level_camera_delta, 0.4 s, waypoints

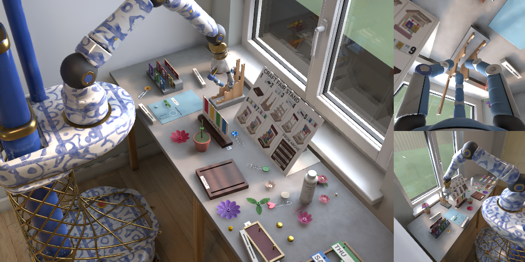R 125 1199 1558, 22 97 11, -48 1 88, 26, tips 0 -21 147, 18 11 147, -18 11 147. Base. Camera 1320, 0 69 73, 100 0 0

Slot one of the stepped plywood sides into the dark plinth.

R510555513502500499501t500499500i500500500m500500500 B500500500
